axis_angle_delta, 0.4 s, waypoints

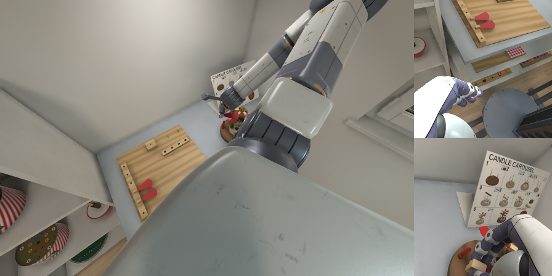R 298 -543 1030, 8 2 -100, 42 -91 2, 8, tips 15 34 124, 24 56 126, 6 58 125, -10 43 56, -22 42 51. L 151 333 1036, -57 -37 -74, -79 49 37, 96, tips 15 12 123, 21 -106 124, 4 -106 125, -13 -107 122, -28 -104 102. Base. Head -58 55. Camera 88 -61 1549, 30 -49 -82, -85 -53 0

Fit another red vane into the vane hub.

right position: -8.0 -14.2 0.1; rotation: -0.22 0.37 -0.90 5.8; gripper: 0.0; thumb: 0.1 1.0 -0.3; index: -0.1 -0.5 -0.2; middle: -0.1 -0.5 -0.2; ring: 0.0 0.0 0.0; little: 0.0 0.0 0.0
left position: 0.0 0.0 0.0
base: 0.0 0.0 0.0
head: 0.1 0.0
